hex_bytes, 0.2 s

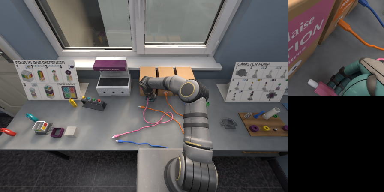R 30 724 531, -42 90 16, 90 43 -7, 9, tips 11 28 104, 21 51 105, 5 49 105. Base. Head 0 52. Camera 772, 0 79 62, 100 0 0

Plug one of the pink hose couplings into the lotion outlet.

8A27EB81D7FE80585EFFF800800800800800800800800800800800800800800
